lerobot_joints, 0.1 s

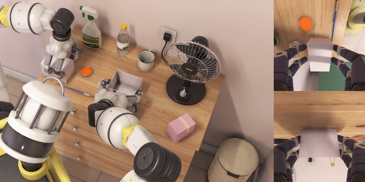R joints 131 -5 -114 113 53 -47 18, 607 292 65, 63 51 -59, -63 78 0, 134, tips 29 -81 235, 29 79 235, -29 79 235, -29 -81 235. L joints -46 98 74 128 -69 115 -93, 401 578 87, -8 11 -99, -78 -62 -1, 103, tips 29 64 234, 29 -64 234, -29 -65 234, -29 64 234. Torso joints 436. Camera 39 -672 1698, 32 47 -82, 87 -49 6
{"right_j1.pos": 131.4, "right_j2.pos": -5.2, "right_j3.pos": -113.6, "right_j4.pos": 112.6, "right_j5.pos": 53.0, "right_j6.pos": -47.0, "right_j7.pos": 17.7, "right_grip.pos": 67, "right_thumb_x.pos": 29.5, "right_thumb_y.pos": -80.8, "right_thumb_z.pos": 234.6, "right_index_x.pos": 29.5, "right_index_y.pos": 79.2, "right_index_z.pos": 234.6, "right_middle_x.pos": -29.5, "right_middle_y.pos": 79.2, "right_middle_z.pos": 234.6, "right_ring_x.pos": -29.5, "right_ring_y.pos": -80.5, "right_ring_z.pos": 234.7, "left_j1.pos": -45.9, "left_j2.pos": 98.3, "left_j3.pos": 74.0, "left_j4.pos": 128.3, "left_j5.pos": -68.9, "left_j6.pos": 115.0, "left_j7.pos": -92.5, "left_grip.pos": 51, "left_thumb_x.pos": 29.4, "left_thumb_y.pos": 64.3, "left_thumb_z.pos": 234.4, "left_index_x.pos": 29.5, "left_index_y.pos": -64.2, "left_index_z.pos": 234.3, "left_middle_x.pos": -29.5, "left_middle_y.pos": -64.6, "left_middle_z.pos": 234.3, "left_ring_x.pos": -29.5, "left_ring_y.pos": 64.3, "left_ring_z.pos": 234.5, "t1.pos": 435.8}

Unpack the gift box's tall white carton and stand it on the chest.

{"right_j1.pos": 131.3, "right_j2.pos": -5.2, "right_j3.pos": -113.6, "right_j4.pos": 112.7, "right_j5.pos": 52.9, "right_j6.pos": -47.1, "right_j7.pos": 17.7, "right_grip.pos": 59, "right_thumb_x.pos": 29.5, "right_thumb_y.pos": -74.8, "right_thumb_z.pos": 234.9, "right_index_x.pos": 29.5, "right_index_y.pos": 69.8, "right_index_z.pos": 234.7, "right_middle_x.pos": -29.5, "right_middle_y.pos": 69.8, "right_middle_z.pos": 234.7, "right_ring_x.pos": -29.5, "right_ring_y.pos": -69.2, "right_ring_z.pos": 234.7, "left_j1.pos": -45.9, "left_j2.pos": 98.2, "left_j3.pos": 73.9, "left_j4.pos": 128.3, "left_j5.pos": -68.9, "left_j6.pos": 114.9, "left_j7.pos": -92.5, "left_grip.pos": 41, "left_thumb_x.pos": 29.4, "left_thumb_y.pos": 52.3, "left_thumb_z.pos": 234.4, "left_index_x.pos": 29.5, "left_index_y.pos": -52.2, "left_index_z.pos": 234.3, "left_middle_x.pos": -29.5, "left_middle_y.pos": -52.6, "left_middle_z.pos": 234.3, "left_ring_x.pos": -29.5, "left_ring_y.pos": 52.3, "left_ring_z.pos": 234.5, "t1.pos": 435.8}
